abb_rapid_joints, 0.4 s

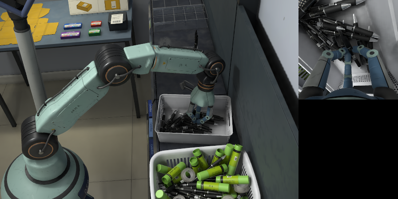R joints -17 40 66 -7 81 -3, 535 144 29, -20 -15 -97, 90 36 -24, 7, tips 0 -8 146, 15 11 147, -7 3 144. Torso joints 292. Base. Camera 436 -744 1012, -6 72 -69, 100 1 -8
MoveAbsJ [-17.3,39.9,66.2,-6.9,81.1,-3.2], vmax, fine, tool0;
g_MoveTo 6.8;
Set_thumb [0.0,-7.7,146.2];
Set_index [14.9,10.8,147.3];
Set_middle [-7.3,3.2,144.2];
Set_torso [292.5];
Set_base [0.0,0.0,0.0];

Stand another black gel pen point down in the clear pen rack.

MoveAbsJ [-16.3,30.4,72.4,-4.2,75.4,-5.2], vmax, fine, tool0;
g_MoveTo 0.0;
Set_thumb [0.0,-3.6,144.2];
Set_index [6.2,4.1,143.1];
Set_middle [-4.2,2.5,143.3];
Set_base [0.0,0.1,0.0];
